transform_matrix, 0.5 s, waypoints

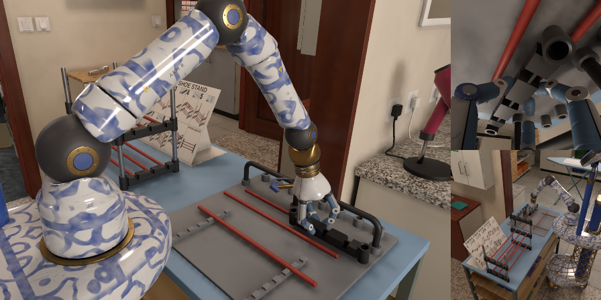R 574 -154 845, 17 -21 -96, 98 1 18, 25, tips 0 -26 146, 13 12 143, -12 12 143. Base. Camera -104 -541 1366, 62 68 -40, 75 -67 2
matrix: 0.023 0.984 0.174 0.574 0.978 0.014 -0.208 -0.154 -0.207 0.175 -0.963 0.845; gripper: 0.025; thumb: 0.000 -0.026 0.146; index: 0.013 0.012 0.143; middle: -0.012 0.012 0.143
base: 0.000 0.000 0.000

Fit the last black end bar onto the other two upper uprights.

matrix: 0.023 0.984 0.174 0.574 0.978 0.014 -0.208 -0.154 -0.207 0.175 -0.963 0.885; gripper: 0.008; thumb: 0.000 -0.007 0.139; index: 0.005 0.002 0.138; middle: -0.003 0.001 0.136
